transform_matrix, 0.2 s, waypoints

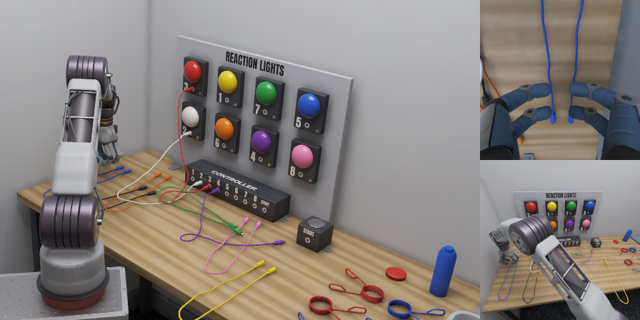R 980 -85 59, 1 1 -100, 80 60 1, 22, tips 18 -19 131, 18 19 131, -18 19 131, -18 -19 131. Base. Camera -925 -73 893, 89 -24 -39, -23 -97 8
matrix: -0.602 0.799 0.007 0.980 0.799 0.602 0.006 -0.085 0.000 0.010 -1.000 0.059; gripper: 0.022; thumb: 0.018 -0.019 0.131; index: 0.018 0.019 0.131; middle: -0.018 0.019 0.131; ring: -0.018 -0.019 0.131
base: 0.000 0.000 0.000

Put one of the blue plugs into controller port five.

matrix: -0.602 0.799 0.011 1.004 0.799 0.602 -0.002 -0.084 -0.008 0.007 -1.000 0.034; index: 0.018 0.019 0.130; ring: -0.018 -0.019 0.130
